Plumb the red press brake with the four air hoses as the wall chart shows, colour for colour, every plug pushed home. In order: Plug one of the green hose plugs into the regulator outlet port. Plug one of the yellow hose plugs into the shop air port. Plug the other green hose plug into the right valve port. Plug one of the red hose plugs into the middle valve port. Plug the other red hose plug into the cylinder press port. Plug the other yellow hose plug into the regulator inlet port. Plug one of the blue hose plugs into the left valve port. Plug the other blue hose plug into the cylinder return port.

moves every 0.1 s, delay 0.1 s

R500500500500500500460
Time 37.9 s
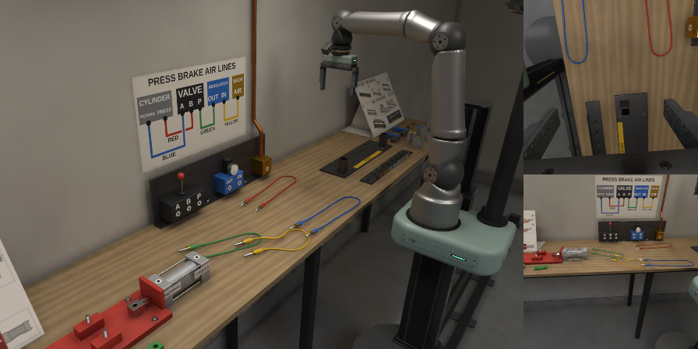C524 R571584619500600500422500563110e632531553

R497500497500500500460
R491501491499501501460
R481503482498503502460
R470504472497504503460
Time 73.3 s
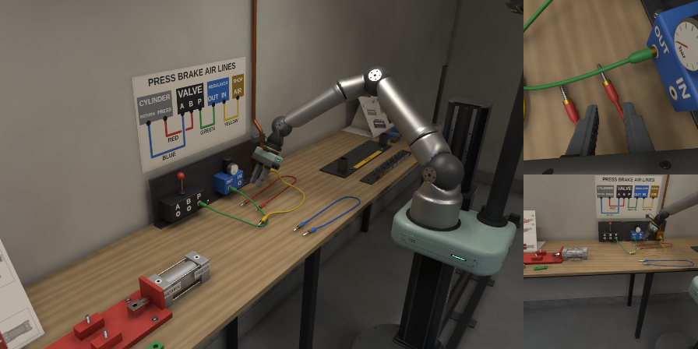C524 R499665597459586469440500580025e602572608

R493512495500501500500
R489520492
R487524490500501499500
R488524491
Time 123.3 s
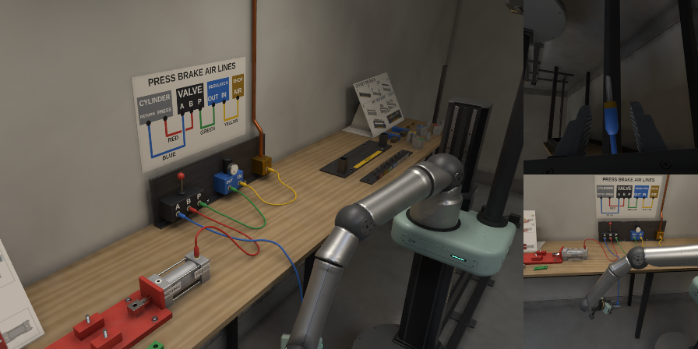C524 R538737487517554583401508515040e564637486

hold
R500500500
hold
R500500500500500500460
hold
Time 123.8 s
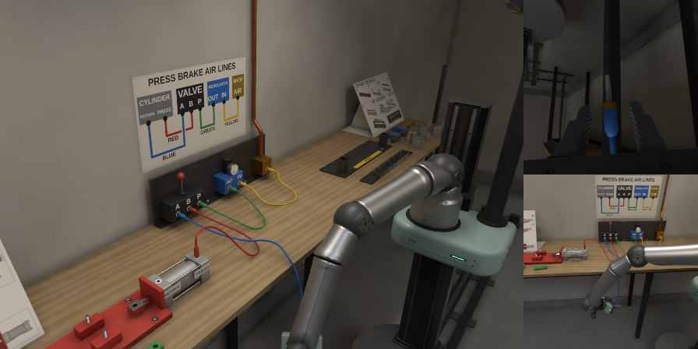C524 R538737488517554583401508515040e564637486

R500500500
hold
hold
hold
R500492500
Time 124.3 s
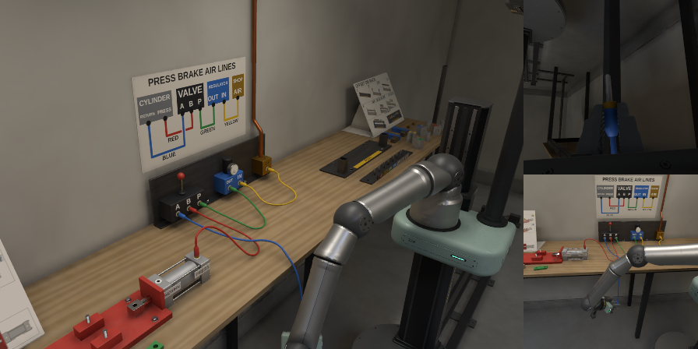C524 R538737488517554583401508515013e564637486

R500482500
R500468500
R500455500
R500447500e496452508
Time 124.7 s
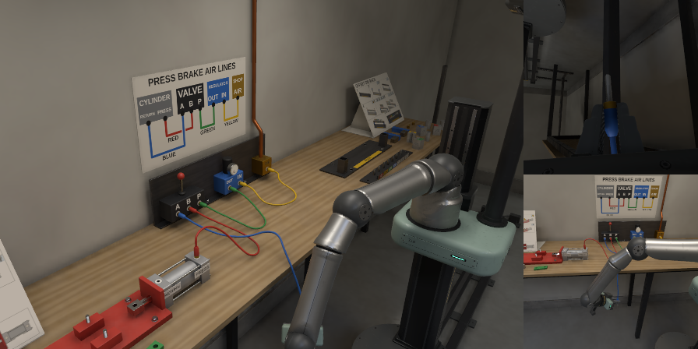C524 R538724488516554582401507514013e563623487

R500445500e498453510
R500445500e502454509
R500445500e504457509
R499445500
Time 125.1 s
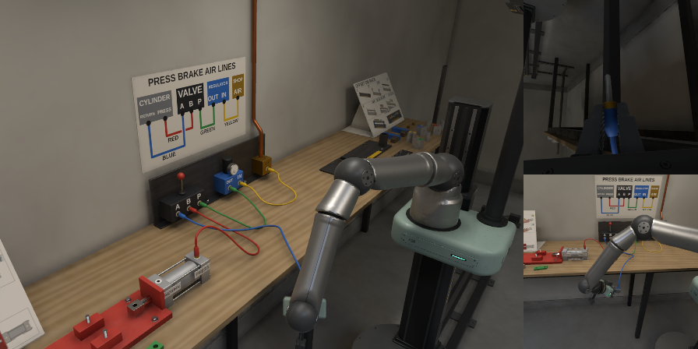C524 R538699488516554582401508514013e563602492

R497445499501499500500
R492446496501496500500
R486447493501492500500
R479450489501487501500e512475502
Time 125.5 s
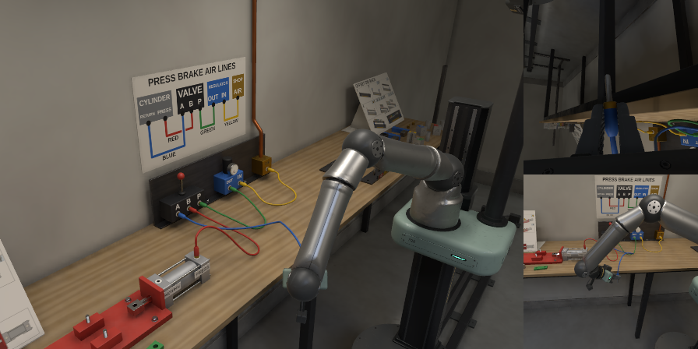C524 R534676486511554583401507508013e568586494

R472454485501483501500
R464459482501479501500
R459463480501476502500
R455467478501474502500
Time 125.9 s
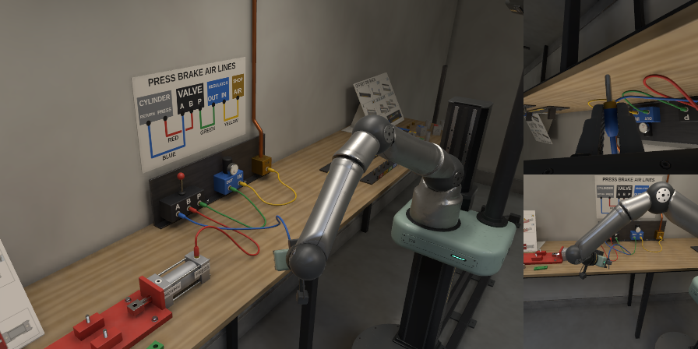C524 R519657479485553583403506478013e573579493

R452471477501473502500
R449476478501472503500
R446480480500472503500e499494506
R444484481500472502500e495496510
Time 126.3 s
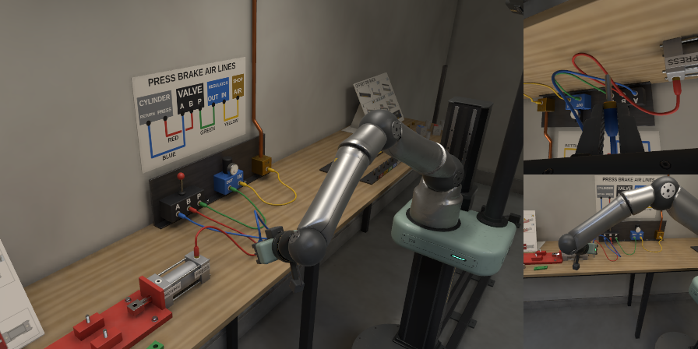C524 R497645470451551571419504441013e575576494

R442488483500472502500e494498512
R442493485500473502500e492501513
R442495487499473502500e488503515
R441498488499474502500
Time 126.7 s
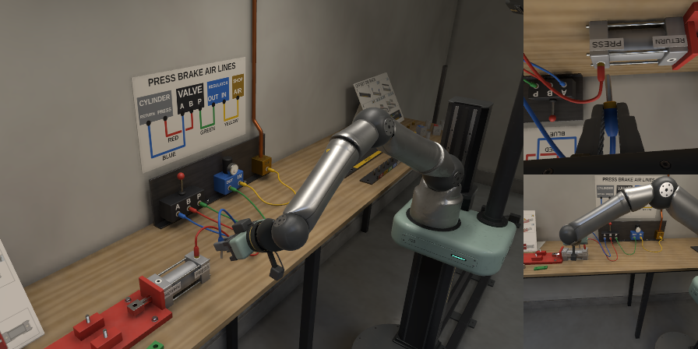C524 R469641463424550542452502412013e571577499

R442500489499475502500
R444504490499475501500
R448506491498477501500
R459513493498481501500
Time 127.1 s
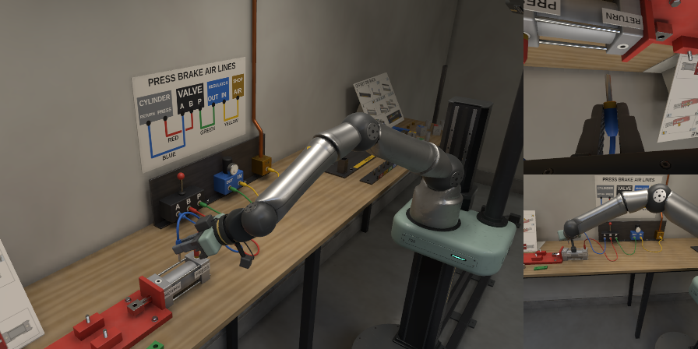C524 R448642459415549517481501402013e563584505

R471519494499486501500
R485518497
R495514499
R500507499500499500500
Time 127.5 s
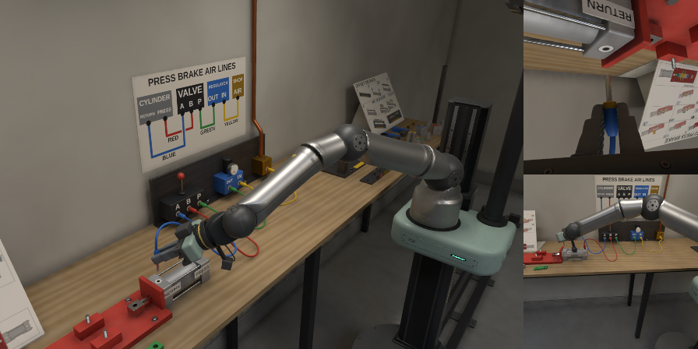C524 R440648458413548506493500400013e560591506

hold
hold
hold
R501507501
R502512501
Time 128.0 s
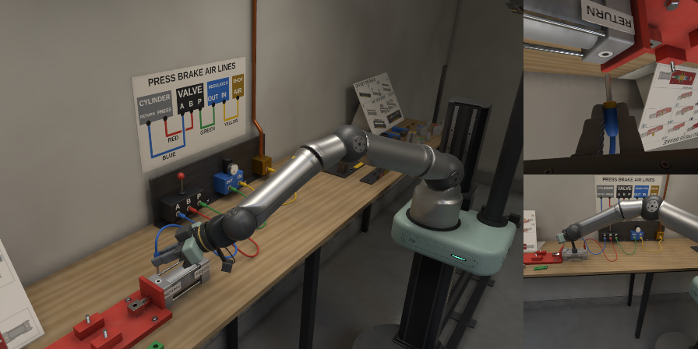C524 R440649458413548505494500400013e560591506

R500512500
R498509500
R498508500
R500507500
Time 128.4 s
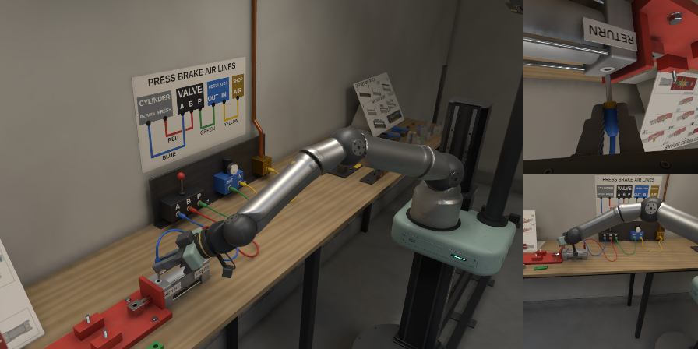C524 R440654458413548505494500400013e559593505

hold
R500502500e498502503
hold
hold
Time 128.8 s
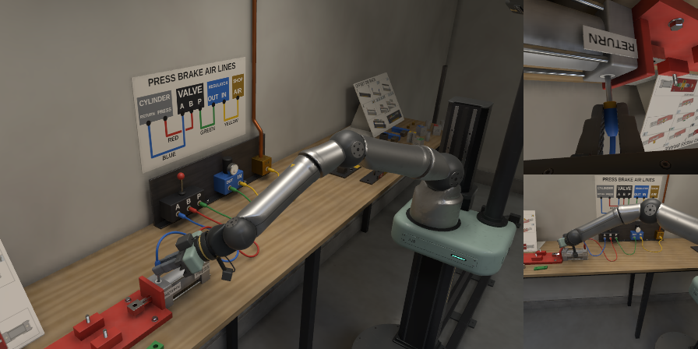C524 R440655458412548505494500400013e558594506

hold
R501506500
R501511500
R501513500
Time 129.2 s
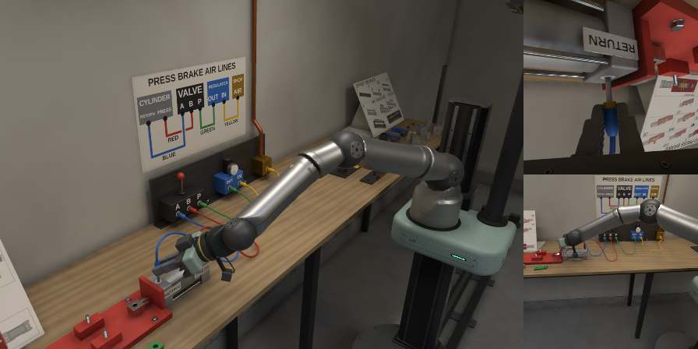C524 R440657458412548505494500400013e558595505

R501515500
R501519500
R501522500
R501523500
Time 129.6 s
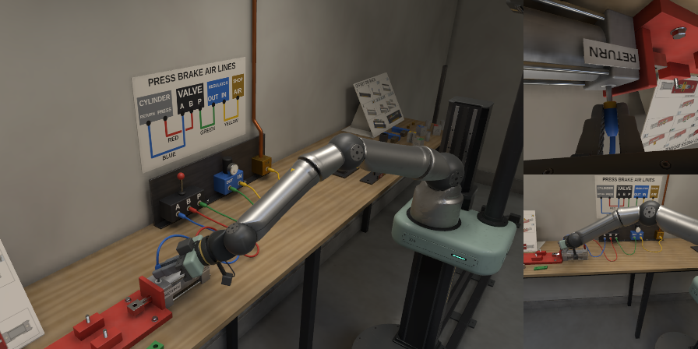C524 R440658458411546505494500400013e558596504

R501522500
R501516500
hold
hold
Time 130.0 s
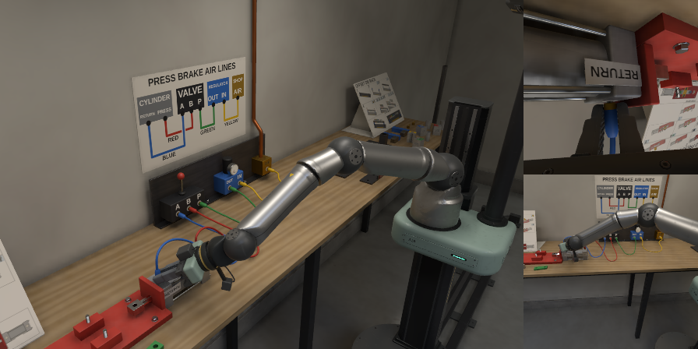C524 R440662458412547505494500400013e558598504

R501503499
R501500499
R501499500
hold
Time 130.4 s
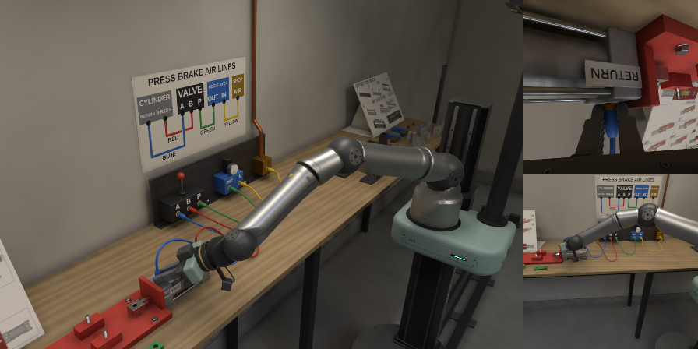C524 R440662458412548505494500400013e558598504

hold
R502500500500500499510
R502500500500500499508
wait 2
R506497499
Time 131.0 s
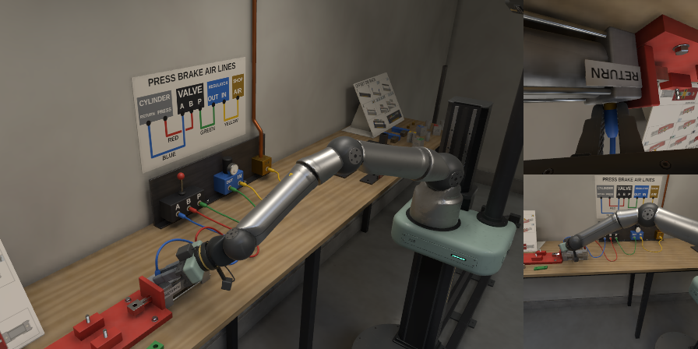C524 R440662459412548505494500400020e558597504

R511492496
R518485498
R523478501
R525472500e512466508
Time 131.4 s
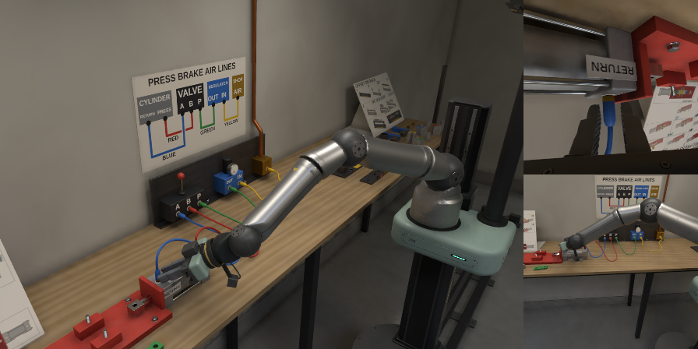C524 R446658457413548505494500400021e561587505

R525469499500501500529
R522466499
R521463498
R518463500
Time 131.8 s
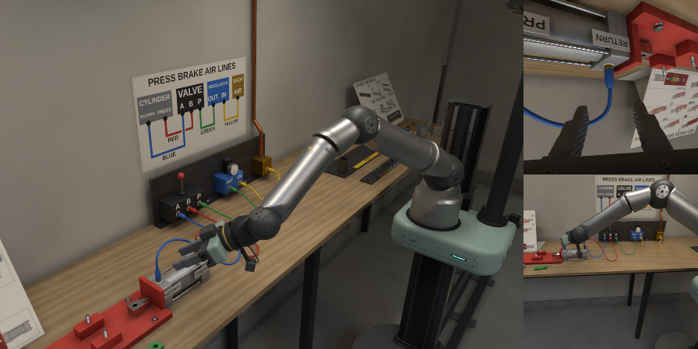C524 R456643457412548505494500400050e569573508

R516466500
R511475499
R507484500
R503493500
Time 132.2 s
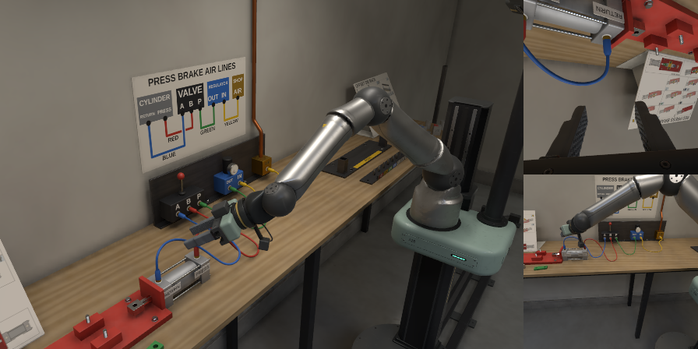C524 R462630456413548506494500400050e574565510

hold
hold
hold
hold
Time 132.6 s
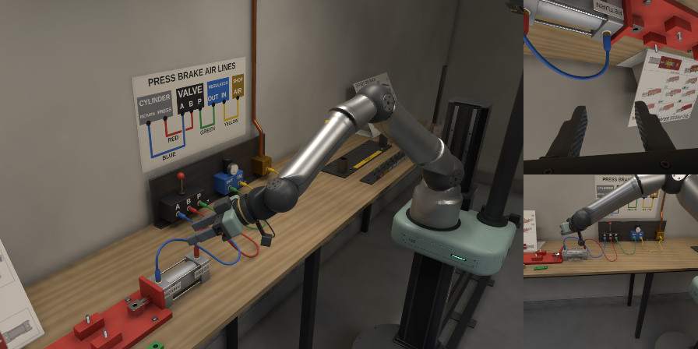C524 R463629456413548506493500400050e574565510

hold
hold
hold
hold
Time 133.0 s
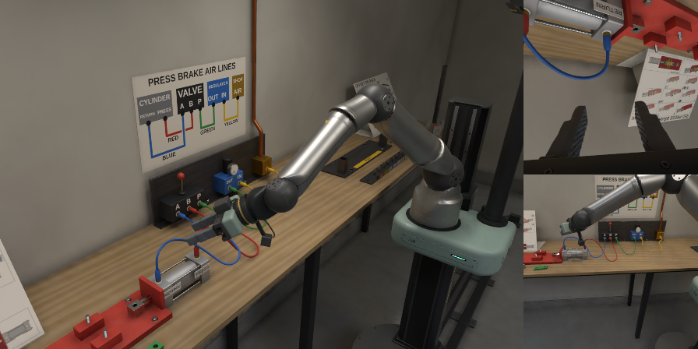C524 R463629456413548506493500400050e574565510

hold
hold
hold
hold
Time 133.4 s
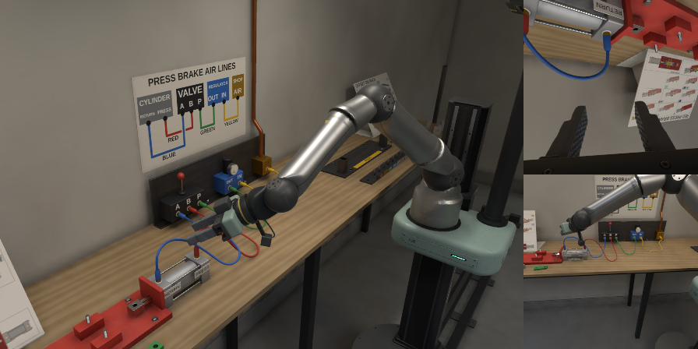C524 R463629456413548506493500400050e574565510

done
